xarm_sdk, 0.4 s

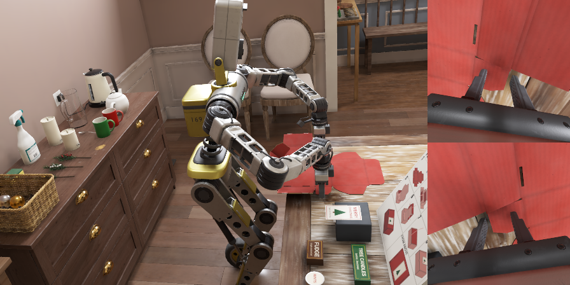R 403 -156 23, 0 10 -99, 0 99 10, 44. L 402 163 22, 0 -10 -99, 0 99 -10, 44. Base. Camera 396 -1500 996, -25 85 -47, 97 20 -15
right.set_servo_cartesian([403.2, -155.9, 22.8, 174.1, -0.1, -180.0])
right.set_gripper_position(339)
left.set_servo_cartesian([401.8, 162.7, 22.3, -174.1, -0.2, -179.9])
left.set_gripper_position(339)
base.move(0.0, 0.0, 0.0)

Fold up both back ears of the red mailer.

right.set_servo_cartesian([403.5, -156.2, 16.7, 174.1, 0.1, -179.9])
left.set_servo_cartesian([402.1, 163.3, 16.1, -174.1, -0.2, -179.8])
